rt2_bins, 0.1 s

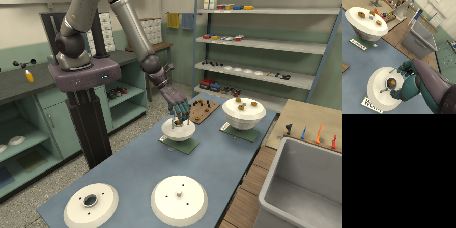R 461 275 154, -1 5 -100, 95 31 1, 53, tips 15 13 124, 21 81 126, 4 81 126, -12 82 122, -28 84 110. Base. Camera 1017 -152 577, -70 49 -51, 59 81 -3

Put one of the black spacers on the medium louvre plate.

0 128 128 132 128 128 128 114 128 128 128 128 128 128 128 128 128 128 128 128 128 128 128 128 128 128
